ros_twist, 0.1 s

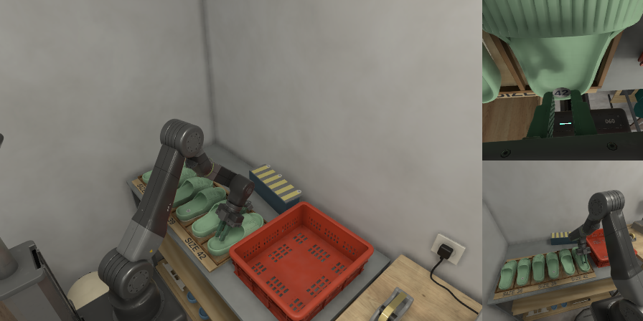R 437 60 79, -57 -2 -82, 4 -100 0, 18. Base. Camera -20 -688 1034, 51 65 -56, 78 -63 -3

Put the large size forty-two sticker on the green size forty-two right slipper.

twist: {linear: {x: -0.003, y: 0.001, z: -0.005}, angular: {x: 0.00, y: 0.00, z: 0.00}}
gripper: {position: 0.017}
cmd_vel: {linear: {x: 0.000, y: 0.000}, angular: {z: 0.00}}
